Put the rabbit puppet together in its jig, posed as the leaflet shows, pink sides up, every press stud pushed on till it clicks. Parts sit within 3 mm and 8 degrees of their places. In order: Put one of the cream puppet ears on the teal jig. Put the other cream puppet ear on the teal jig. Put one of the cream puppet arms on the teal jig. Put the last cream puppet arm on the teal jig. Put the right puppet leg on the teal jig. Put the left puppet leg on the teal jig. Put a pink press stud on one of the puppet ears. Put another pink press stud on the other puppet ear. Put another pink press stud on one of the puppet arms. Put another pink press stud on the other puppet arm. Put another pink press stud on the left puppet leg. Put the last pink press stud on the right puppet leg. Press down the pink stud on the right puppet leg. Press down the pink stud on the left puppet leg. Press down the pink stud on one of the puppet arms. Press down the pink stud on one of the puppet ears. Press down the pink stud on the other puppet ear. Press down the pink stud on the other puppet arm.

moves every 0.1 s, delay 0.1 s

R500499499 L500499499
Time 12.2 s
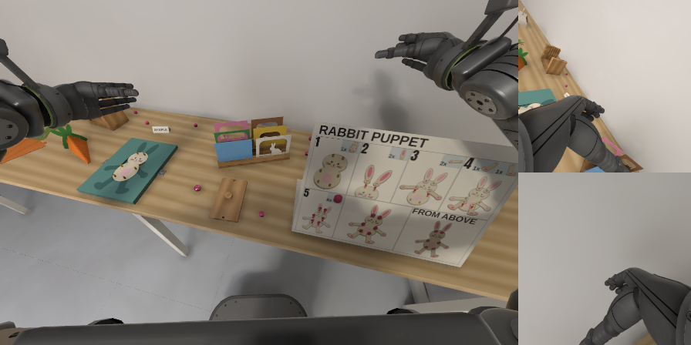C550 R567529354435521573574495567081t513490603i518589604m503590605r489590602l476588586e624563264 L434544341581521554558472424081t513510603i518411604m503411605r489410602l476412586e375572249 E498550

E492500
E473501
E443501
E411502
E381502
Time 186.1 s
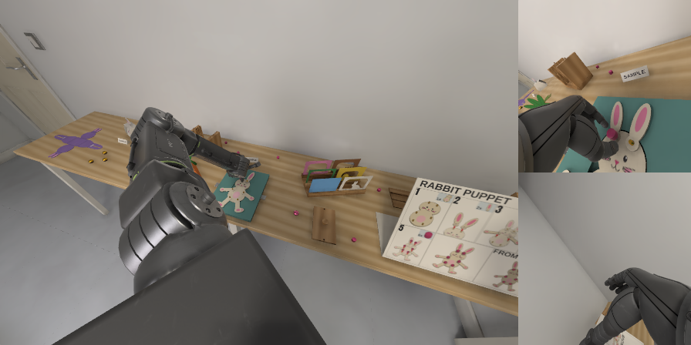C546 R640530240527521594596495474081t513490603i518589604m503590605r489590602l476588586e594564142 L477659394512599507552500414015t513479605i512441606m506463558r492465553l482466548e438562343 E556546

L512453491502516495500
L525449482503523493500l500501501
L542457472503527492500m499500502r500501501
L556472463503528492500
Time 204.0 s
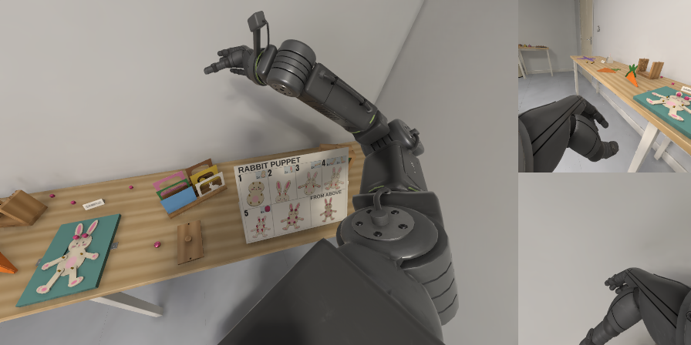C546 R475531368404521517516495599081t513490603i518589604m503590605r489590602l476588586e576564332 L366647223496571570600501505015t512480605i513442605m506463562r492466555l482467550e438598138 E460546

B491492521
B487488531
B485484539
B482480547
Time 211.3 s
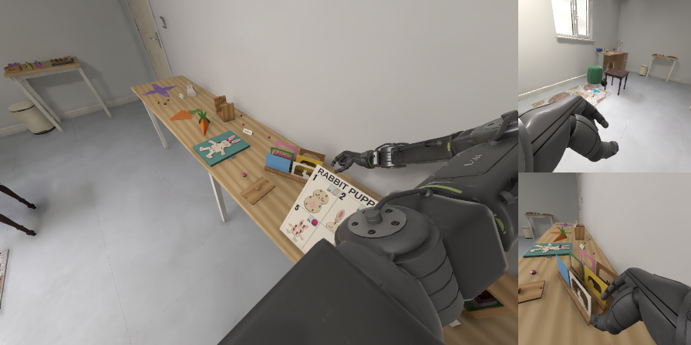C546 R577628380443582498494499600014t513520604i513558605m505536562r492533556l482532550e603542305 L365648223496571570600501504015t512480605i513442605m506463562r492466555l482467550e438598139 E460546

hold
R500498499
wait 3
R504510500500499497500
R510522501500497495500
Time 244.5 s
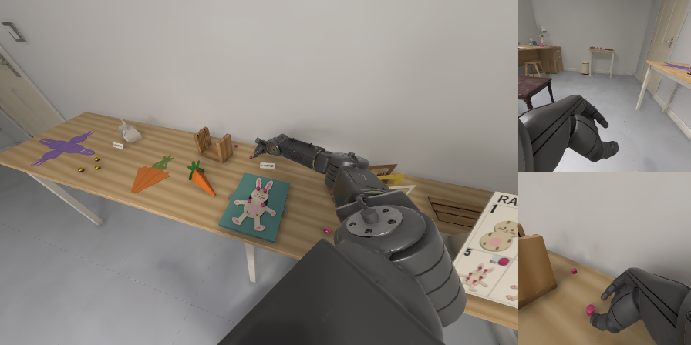C546 R495643419442581506512501599015t513520605i512558606m505537562r491534555l482533550e558587333 L366647223496571570600501505015t512480605i513442605m506463562r492466555l482467550e439597138 E460546

hold
hold
hold
hold
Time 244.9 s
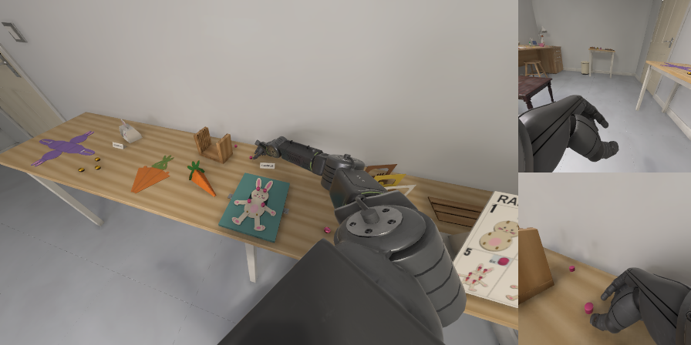C546 R495646420442581508513500599015t513520605i512558606m505537562r491534555l482533550e556588333 L366647223496571570600501505015t512480605i513442605m506463562r492466555l482467550e438597139 E460546

hold
R495503500
R489507500
R486509501
R487509501
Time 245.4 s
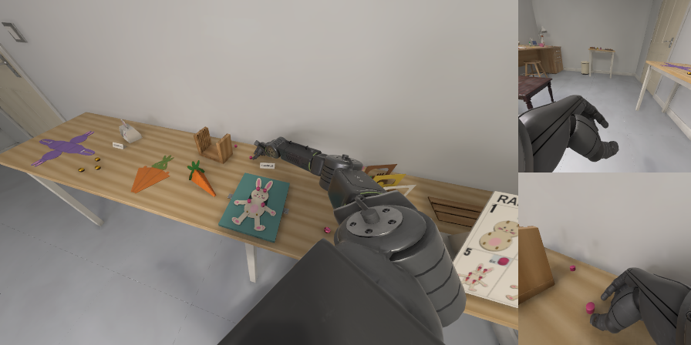C546 R494647420442581508513500599015t513520605i512558606m505537562r491534555l482533550e554589333 L366647223496571570600501505015t512480605i513442605m506463562r492466555l482467550e438597139 E460546

R492506500
hold
hold
Rt499504500i500496500
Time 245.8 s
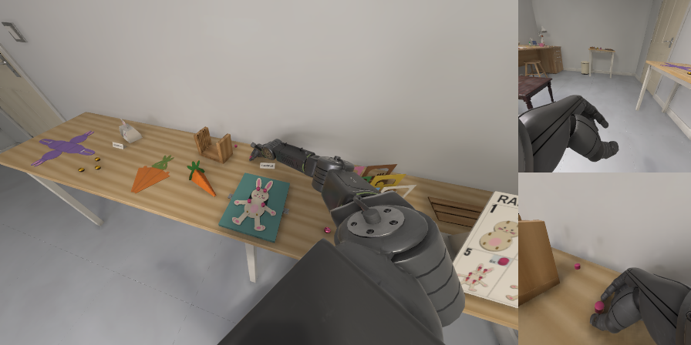C546 R491649421442581508513500599015t513520605i512558606m505537562r491534555l482533550e550590333 L366647223496571570600501505015t512480605i513442605m506463562r492466555l482467550e439597139 E460546

Rt499506500i500494500
Ri500494500
Rt499507499i501493499
Rt499507499i501493499
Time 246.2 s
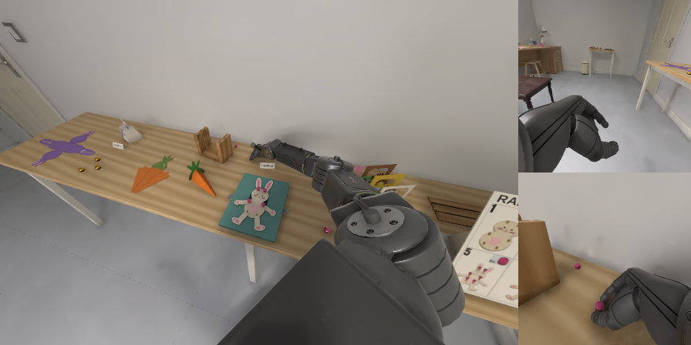C546 R491649421442581508513500599009t514524605i513554606m505537562r491534555l482533550e550590333 L366648223496571570600501505015t512480605i513442605m506463562r492466555l482467550e438597139 E460546

Ri501494500
Ri500497499
Rt500509497i501493497m500500498r500500498l501500499
Rt500513495i502488495m500500497l501500498
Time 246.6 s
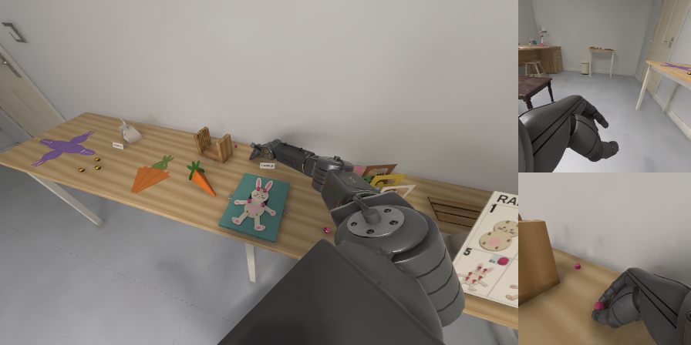C546 R491649421442581508513500599005t514526605i513551606m505537562r491534555l482533550e550590333 L366647223496571570600501505015t512480605i513442605m506463562r492466555l482467550e438597139 E460546

Rr500500497
Rt499509497i501493497m500500497l501500498
Rt499505499i501496499r500500498l500500498
Rm500500497r500500498
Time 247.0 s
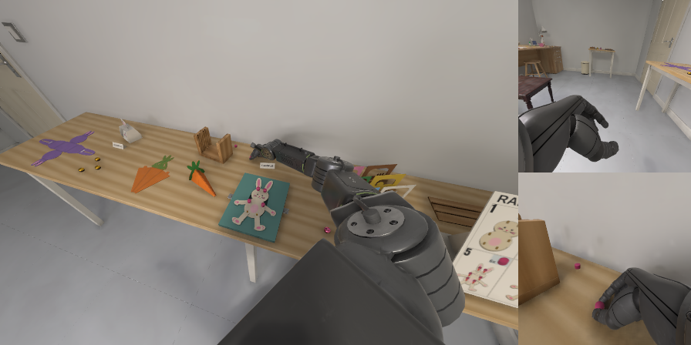C546 R491649421442581508513500599003t514527604i513550605m505537559r491534553l482533548e550590333 L366647223496571570600501505015t512480605i513442605m506463562r492466555l482467550e438597139 E460546

Rl500501498
Ri500494498m500500498r500501498
hold
Rr500501499
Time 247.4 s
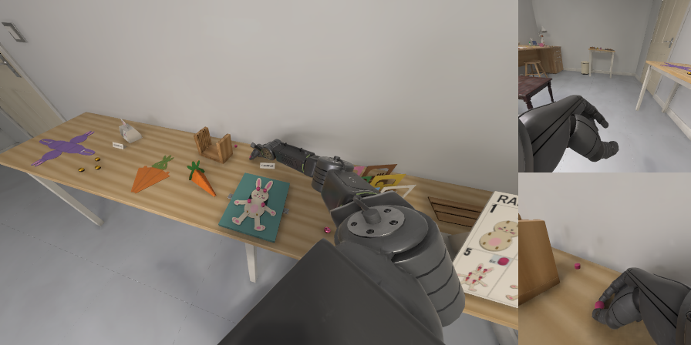C546 R491649421442581508513500599004t514528605i513551605m505537556r491534550l482534545e550590333 L366647223496571570600501505015t512480605i513442605m506463562r492466555l482467550e438597139 E460546

Rt499507498i501493498m500500499
Rt499508497i501492497r500501499l500500499
R500494499t500510497i502490497m500500498r500501498l500501499
R500484499500498501500t499506498i501494498l500501499
R500472491500495501500t500505499i501495499
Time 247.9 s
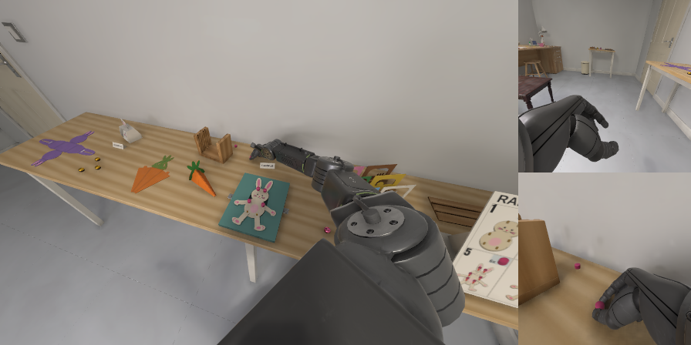C546 R491649421442581508513500599004t514528604i513550605m505537555r492535549l482534544e550590333 L366647223496571570600501505015t512480605i513442605m506463562r492466555l482467550e439597139 E460546

R500464475500489501500m500500501r500500501l500499501
R500467456500485500500
R500476440500482500500t501507498i501493498
R499486430500482500500t501508497i501491497m500500499r500500499l501500499e551478487
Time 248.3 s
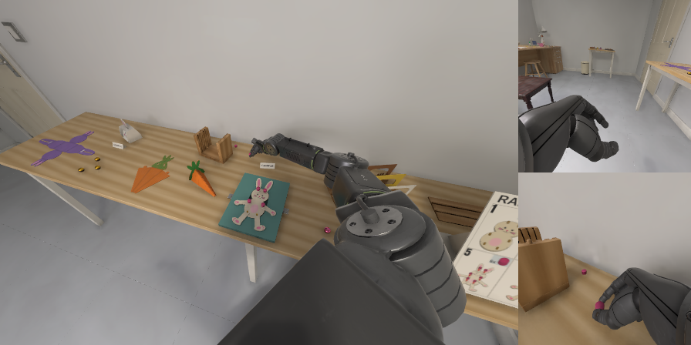C546 R491641417441581504507500600004t513527605i513551605m505537555r492535549l482534544e560586332 L366647223496571570600501504015t512480605i513442605m506463562r492466555l482467550e439597138 E460546

R499494425499482500500t501510497i501490497l501501499
R498498423499482501500t501510497i502489496r500501498
R498500422499482501500t501511497i502488496m500501499l500501499
R498499422499482501500
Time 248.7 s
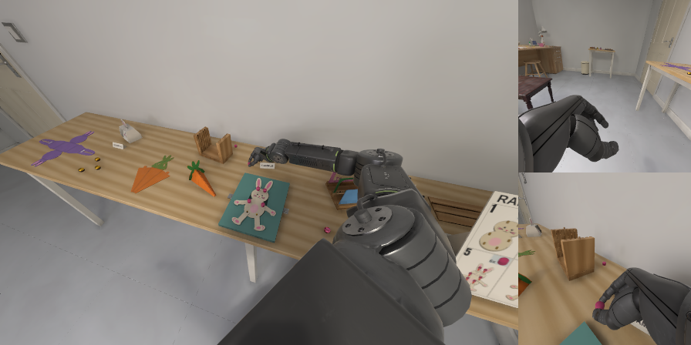C546 R490636392442581492485499599004t514528604i513550605m505537554r492536548l482535544e576580328 L366647223496571570600501504015t512480605i513442605m506463562r492466555l482467550e438597139 E460546

R499500422499483500500t501512496
R498499422499483500500m500500499
R498500422499482500500
R498501425499482501500
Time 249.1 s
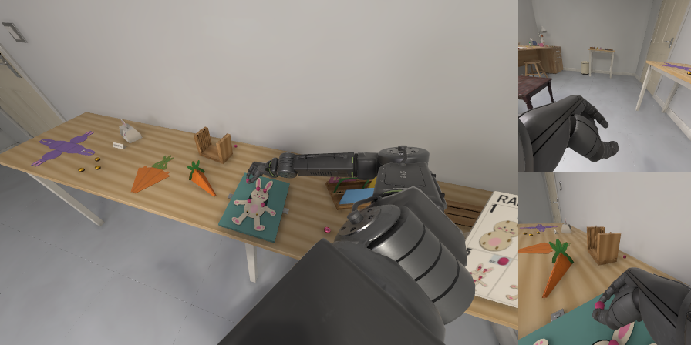C546 R490636368445581482468499595004t514528604i513550605m505538553r492536547l482535543e585574324 L366647223496571570600501504015t512480605i513442605m506463562r492466555l482467550e438597139 E460546

R498503429499483501500
R499506443499486500500
R500510461499490500500
R500512479
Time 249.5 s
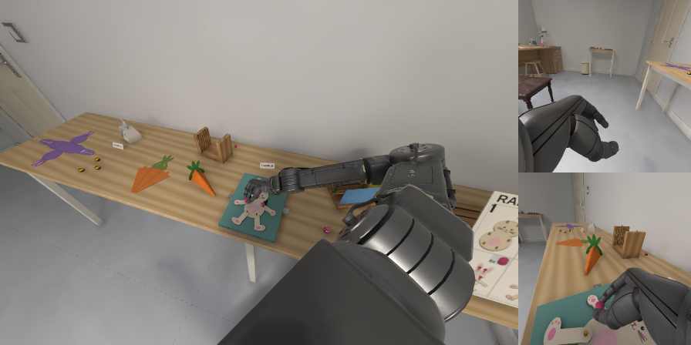C546 R489637345449581472451499587004t514528604i513550605m505538552r492536547l482535543e589571321 L366647223496571570600501505015t512480605i513442605m506463562r492466555l482467550e438597139 E460546

R500510490t501509497i502490496
Rt501505499i501494498
Rt500504499i500495499m500500502r500499501l500499501
Rt500505499m500499502
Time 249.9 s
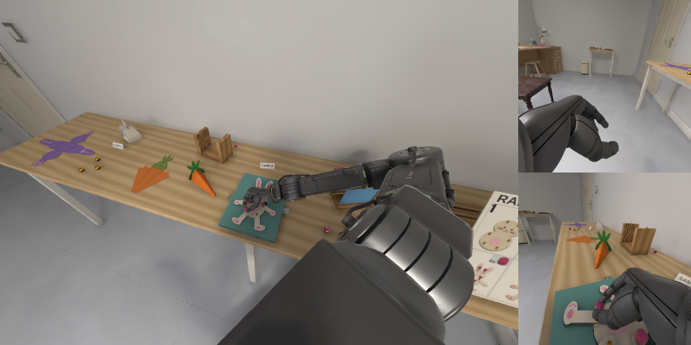C546 R489640340450581469447500585004t514527604i513550605m505538552r492536547l482535543e589572321 L366647223496571570600501505015t512480605i513442605m506463562r492466555l482467550e438597139 E460546

R501500499m500499503r500499502l500499502
Ri501495498
hold
hold
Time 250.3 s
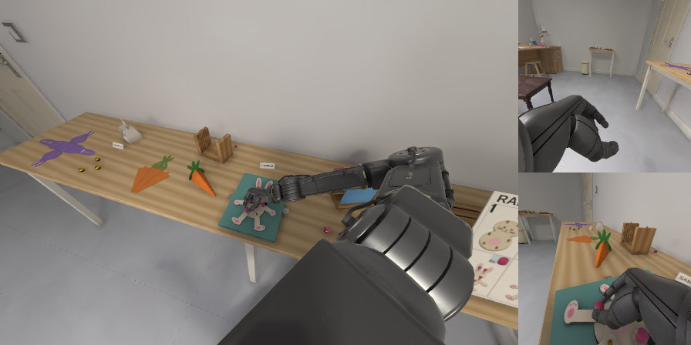C546 R489641340450581469447500585004t514527605i513550606m506537555r492535549l482534545e589572321 L366647223496571570600501505015t512480605i513442605m506463562r492466555l482467550e438597139 E460546

hold
hold
R502501501
R503502502
R503504501
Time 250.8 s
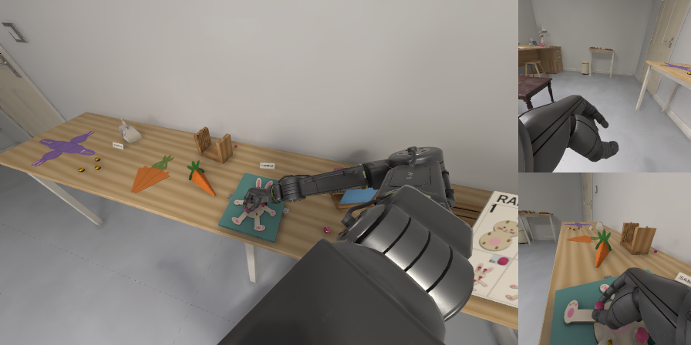C546 R489641340450581469447500585004t514527605i513550605m506537556r492535549l482534545e589572321 L366647223496571570600501505015t512480605i513442605m506463562r492466555l482467550e438597139 E460546

R502504500
R501505500
R501505500
R501505500
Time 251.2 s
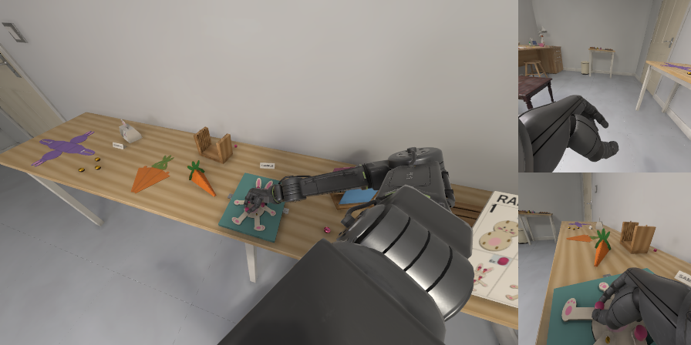C546 R490642340450581469447500585004t514527605i513550605m506537556r492535549l482534545e589573321 L366647223496571570600501505015t512480605i513442605m506463562r492466555l482467550e438597139 E460546

R500504499
R500503499
hold
hold
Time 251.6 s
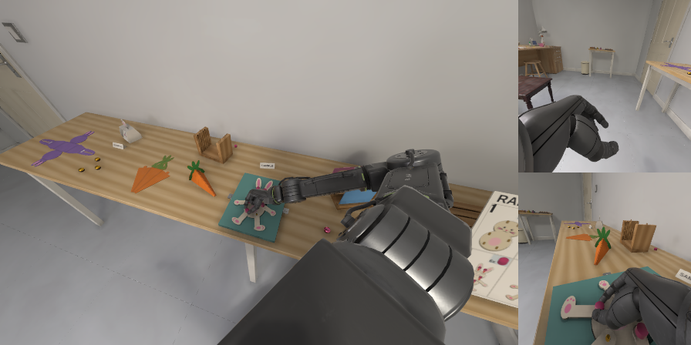C546 R490644340450581469447500585004t514527605i513550605m506537556r492535549l482534545e589574320 L366647223496571570600501505015t512480605i513442605m506463562r492466555l482467550e438597139 E460546

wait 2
Rt500503499i500498499
Rt500501500i500499500
Rt500499500i500501500
Rt500498500i500501500
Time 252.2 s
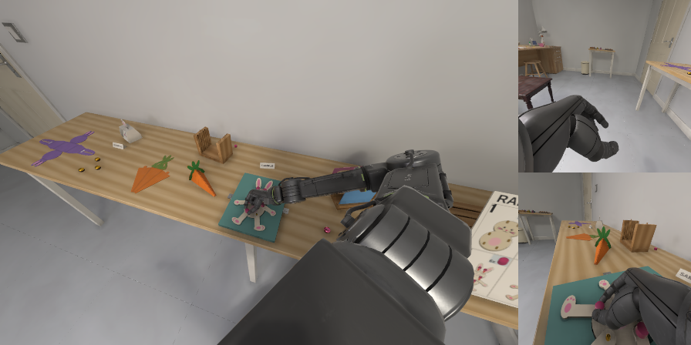C546 R490644340450581469447500585005t514527605i513551605m506537556r492535549l482534545e589574320 L366647223496571570600501505015t512480605i513442605m506463562r492466555l482467550e438597139 E460546

Rt500497500i500502500
Rt500497500i500503500
Rt500496500i500505500m500500502r500500502l500500501
Rt499497500m500499503r500499504l501499502
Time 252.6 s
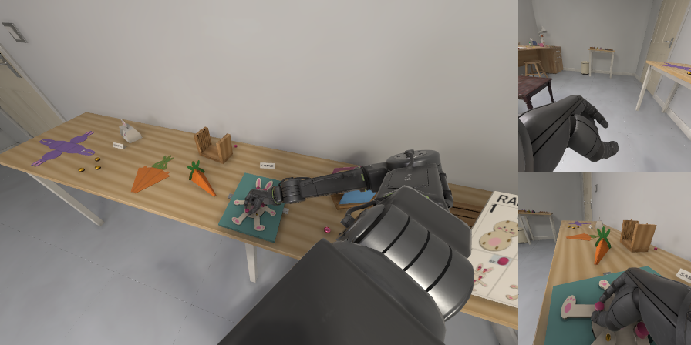C546 R490644340450581469447500585009t514524605i513553605m506537556r492535549l482534545e589574320 L366647223496571570600501505015t512480605i513442605m506463562r492466555l482467550e438597139 E460546

Rm500498503r500499504l501499503
Ri499502500m500499503r500499504
R501493500t500499500m500501504r500500502l500499502
R501481500500501501500m500500502r500500502l500500501
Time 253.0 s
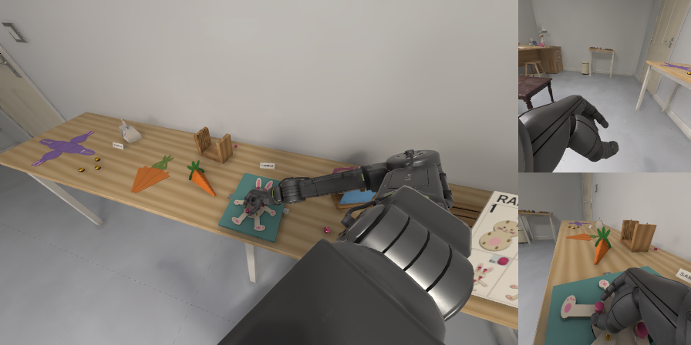C546 R490644340450581469447500585013t513521605i513557605m506535559r492534553l482533548e589574320 L366647223496571570600501505015t512480605i513442605m506463562r492466555l482467550e438597139 E460546

R507464501500503501500m500501501l500500501
R516449503499506501500m500501501l500500501
R531444506499508502500e513418498
R547448509499508502500e515412486
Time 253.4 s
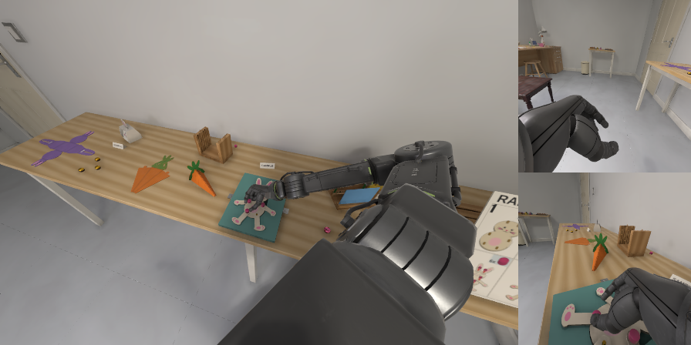C546 R492635341449580470450500586015t513520605i512558605m506536562r492534556l482533549e591566321 L366647223496571570600501505015t512480605i513442605m506463562r492466555l482467550e438597139 E460546

R563458511499509502500
R574468514498509502500
R580475515498510502500
R582480515498509502500
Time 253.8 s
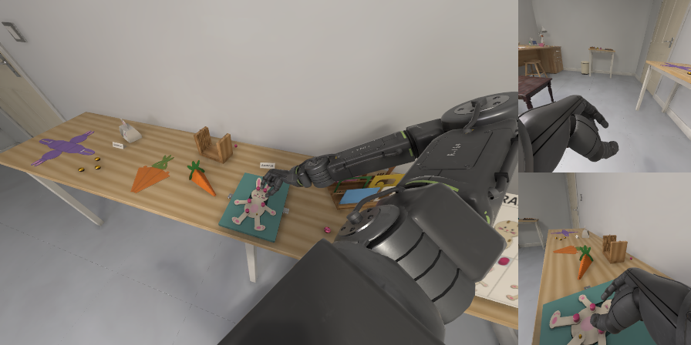C546 R505621344445579475457499590015t513520605i512558605m506537562r492534556l482532550e598540313 L366647223496571570600501505015t512480605i513442605m506463562r492466555l482467550e438597139 E460546

R582482515498509502500
R581482516499509502500
R575483515499508502500
R566485513500507501500
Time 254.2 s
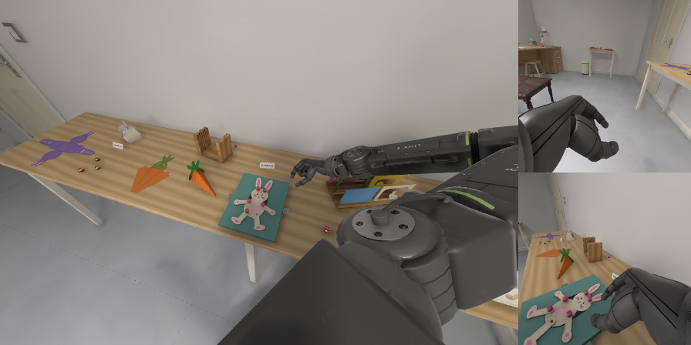C546 R534613351440577480468500595015t513520605i512558605m506537562r492534556l482532550e607536293 L365647223496571570600501504015t512480605i513442605m506463562r492466555l482467550e438597139 E460546

R551488510499505501500
R534492507500504501500
R519495504e503502490
R509498502500501500500e502502495
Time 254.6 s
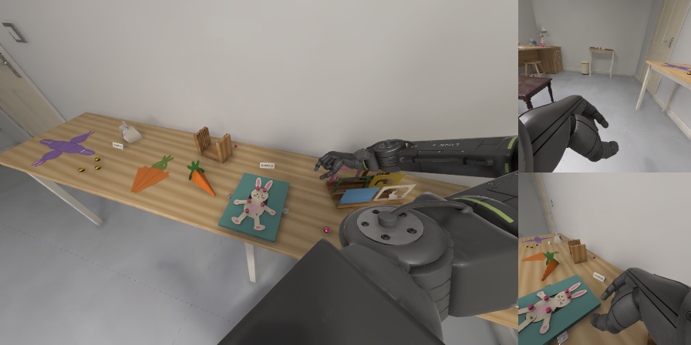C546 R552608355438576483474500597015t513520605i512558605m506537562r492534556l482532550e610534284 L365647223496571570600501504015t512480605i513442605m506463562r492466555l482467550e438597139 E460546

hold
hold
hold
hold
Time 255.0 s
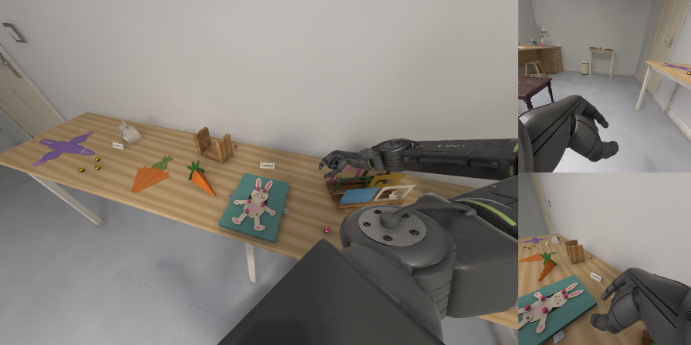C546 R555608355437576484475500597015t513520605i512558605m506537562r492534556l482532550e610535282 L365647223496571570600501505015t512480605i513442605m506463562r492466555l482467550e438597139 E460546

hold
R499499500
R498500500
hold
R499500500
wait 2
B503501503
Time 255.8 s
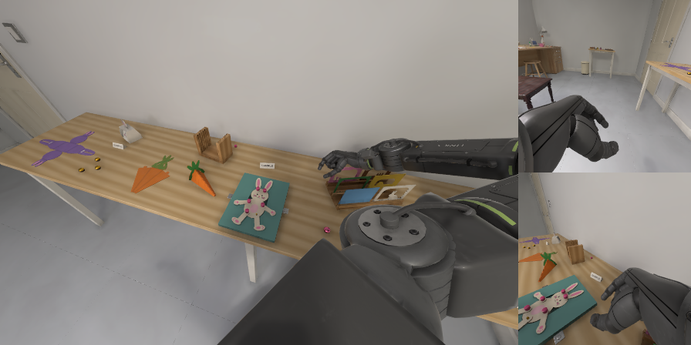C546 R554608355437576484475500597015t513520605i512558605m506537562r492534556l482532550e610535283 L365647223496571570600501505015t512480605i513442605m506463562r492466555l482467550e438597139 E460546

B513504512
B526509525
B539515537
B549519546
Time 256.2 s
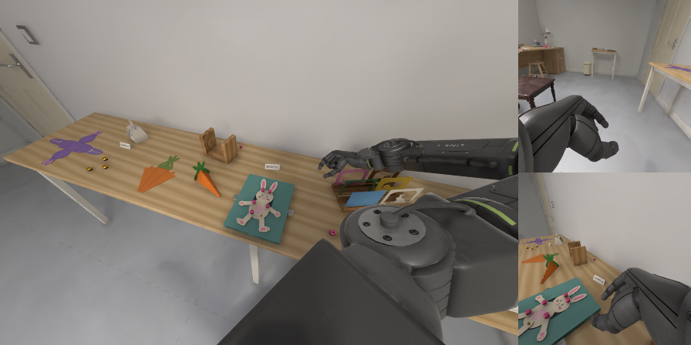C546 R554608356437576484475499597015t513520605i512558605m506537562r492534556l482532550e606535286 L365647224496571571600501505015t512480605i513442605m506463562r492466555l482467550e435598140 E460546

B556521552
B558522555
B556522553
B551520549
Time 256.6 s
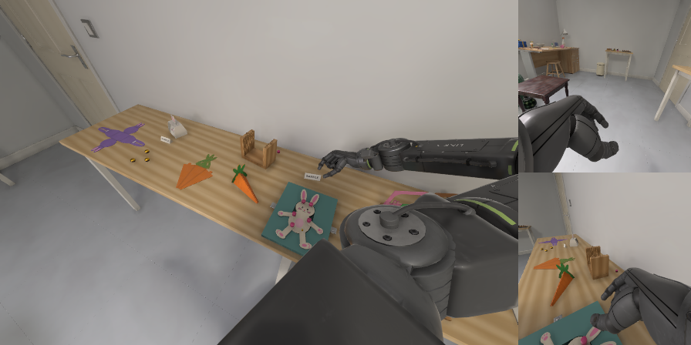C546 R554608355437576484475500597015t513520605i512558605m506537562r492534556l482532550e611535282 L365647223496571570600501505015t512480605i513442605m506463562r492466555l482467550e438597139 E460546

B543516541
B532512530
B518507517
hold
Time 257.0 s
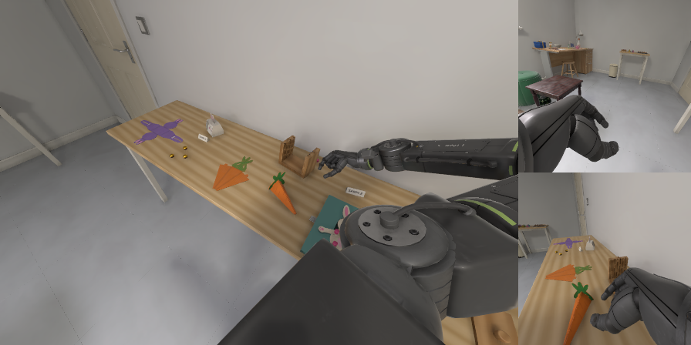C546 R555608355438577484475500597015t513520605i512558605m506537562r492534556l482532550e612535282 L366648223497571570600500504015t512480605i513442605m506463562r492466555l482467550e440597138 E460546

hold
hold
hold
hold
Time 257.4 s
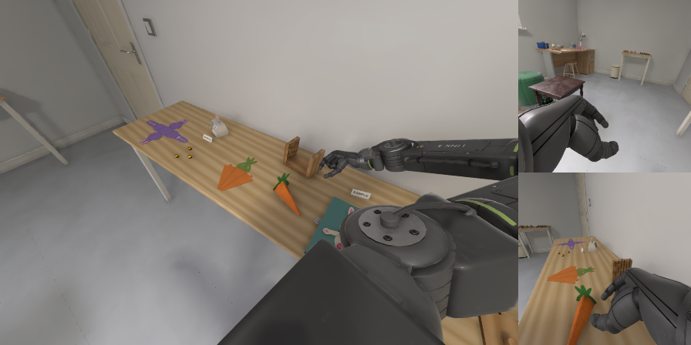C546 R554608355437576484475500597015t513520605i512558605m506537562r492534556l482532550e610535283 L365647224496571570600501505015t512480605i513442605m506463562r492466555l482467550e437597139 E460546

hold
hold
hold
R506503506500502500500
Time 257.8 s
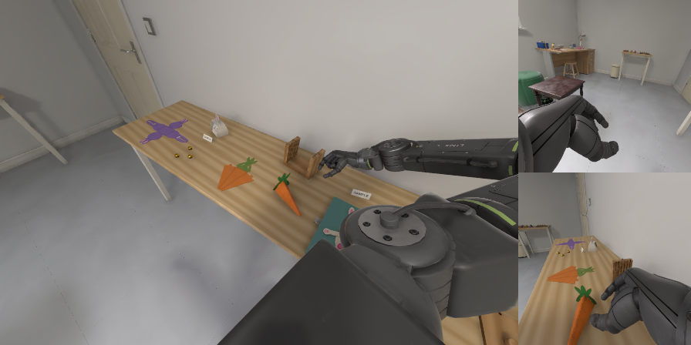C546 R554608355437576484475500597015t513520605i512558605m506537562r492534556l482532550e611535283 L366647223496571570600501504015t512480605i513442605m506463562r492466555l482467550e438597139 E460546

R512508514500504501500
R521514526500507501500
R529520536500509502500
R536525545500512502500
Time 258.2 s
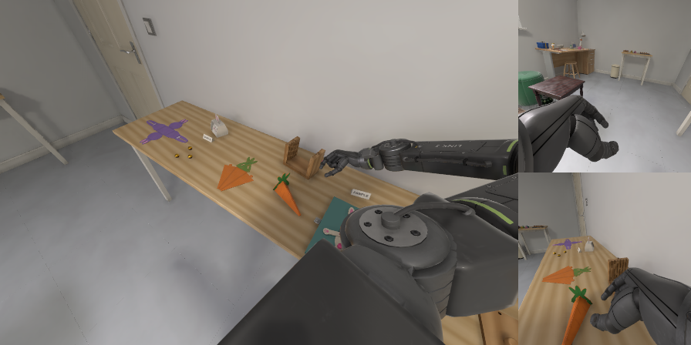C546 R558610359436576486478500598015t513520605i512558605m506537562r492534556l482532550e611538285 L366647223496571570600501504015t512480605i513442605m506463562r492466555l482467550e438597139 E460546

R540528550500513502500
R542529553500514502500e493534531
R543530553500514501500
R543531553500515501500
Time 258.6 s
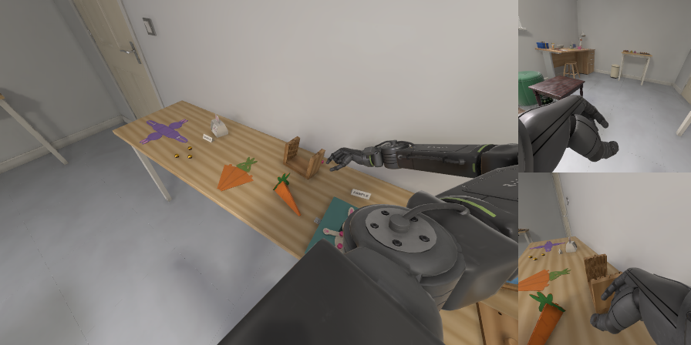C546 R570619374433574494491500600015t513520605i512558605m506537562r492534556l482532550e609547293 L365647223496571570600501504015t512480605i513442605m506463562r492466555l482467550e438597139 E460546

R540532553500515501500
R532531549500515501500
R523530545501514501500e463516553
R514527540501515499500
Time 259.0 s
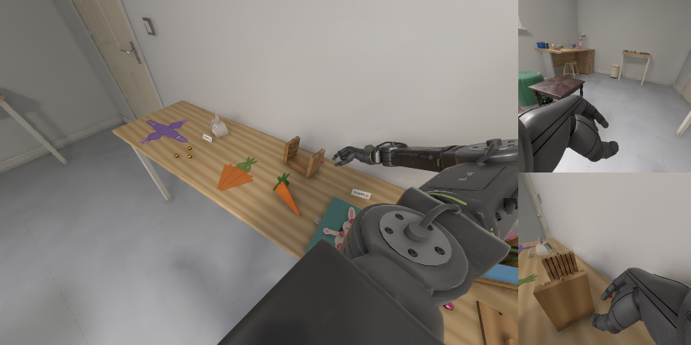C546 R581628390431572503505501600015t513520605i512558605m506537562r492534556l482532550e603557307 L365647223496571570600501504015t512480605i513442605m506463562r492466555l482467550e438597139 E460546

R507526536502517498500
R501527532501518498500e465515534
R496529528501518499500
R494527521500515499500
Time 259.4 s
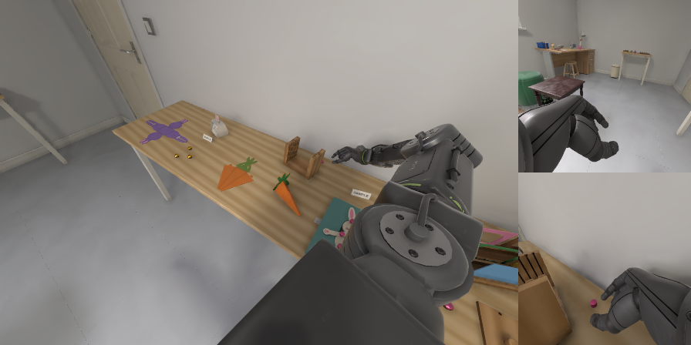C546 R586638404432572516524500597015t513520605i512558605m506537562r492534556l482532550e591560322 L366647223496571570600501505015t512480605i513442605m506463562r492466555l482467550e438597139 E460546

R495522515500512499500
R497514508
R498507504500504500500
hold
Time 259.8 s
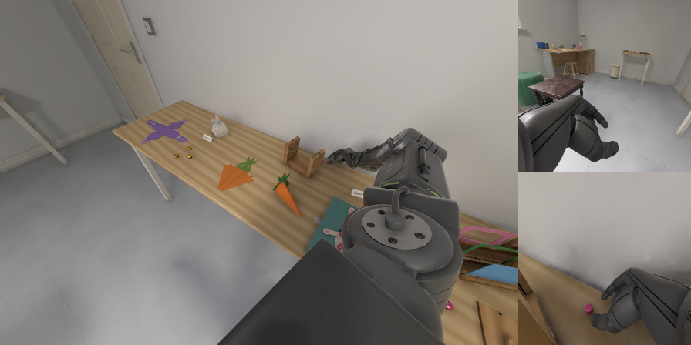C546 R584646410435572525537500593015t513520605i512558605m506537562r492534556l482532550e584566326 L366647223496571570600501505015t512480605i513442605m506463562r492466555l482467550e438597139 E460546

hold
R500500499
hold
hold
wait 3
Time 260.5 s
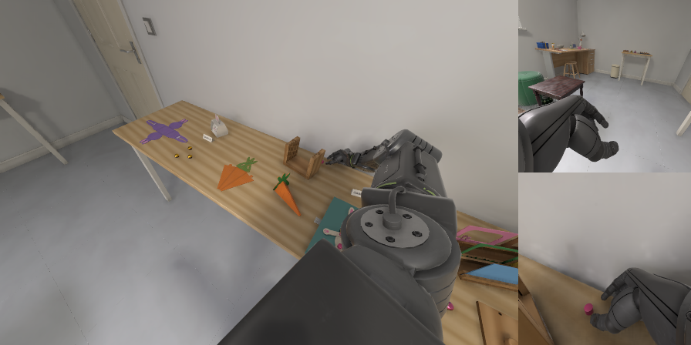C546 R584647411436572526538500592015t513520605i512558605m506537562r492534556l482532550e583567327 L366647223496571570600501505015t512480605i513442605m506463562r492466555l482467550e438597139 E460546

hold
R500498499
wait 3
R494503501e501504498
R488506503
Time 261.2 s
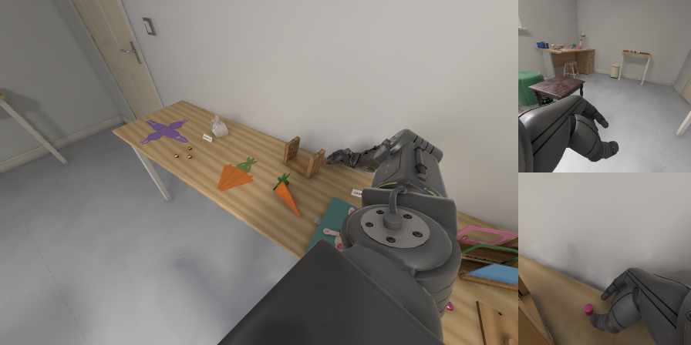C546 R584646411436572526538500592015t513520605i512558605m506537562r492534556l482532550e583567327 L366647223496571570600501505015t512480605i513442605m506463562r492466555l482467550e438597139 E460546

R485508504
R486507503501501500500
R490505502
hold
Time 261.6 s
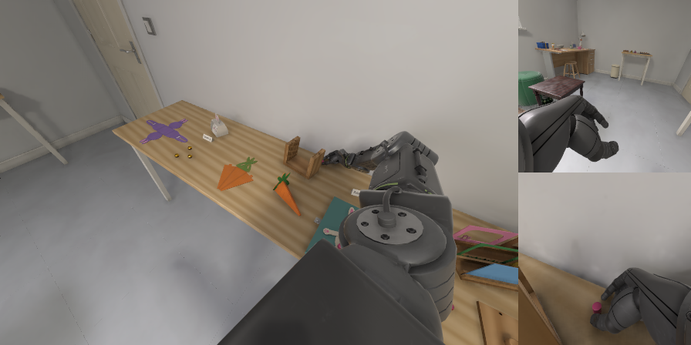C546 R580648412436572527538500592015t513520605i512558605m506537562r492534556l482532550e582569327 L366647223496571570600501505015t512480605i513442605m506463562r492466555l482467550e438597139 E460546

hold
Rt499504500i500498500
Rt499506500i500495500
hold
Rt499506500i500495500
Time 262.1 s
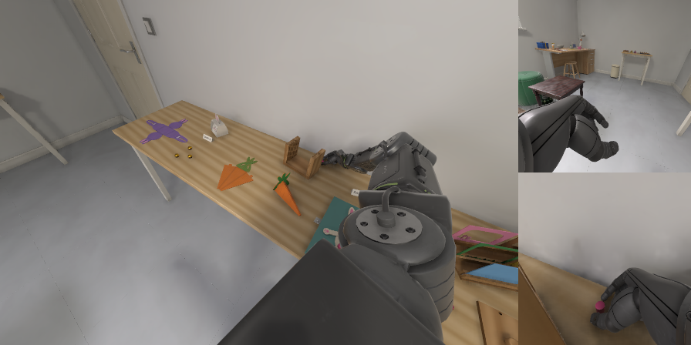C546 R579649413436572527539500592012t513522605i512557605m506537562r492534556l482532550e582569328 L366647223496571570600501505015t512480605i513442605m506463562r492466555l482467550e438597139 E460546

Rt499506499i501495500
Rt499506499i501495500
Rt499503500i500498500
Rt500505498i501495498r500500499
